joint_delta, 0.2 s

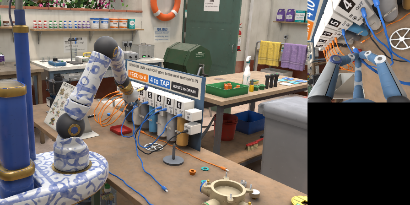R joints 10 23 44 115 72 -10 96, 580 281 248, 64 41 -65, -55 -34 -76, 4, tips 0 -8 145, 10 4 146, -10 4 146. Torso joints 515. Base. Camera -477 -1169 741, 61 75 -26, 78 -62 4

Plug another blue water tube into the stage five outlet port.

R404571502434517300578496t500502499i493498497m507498497 B500500500
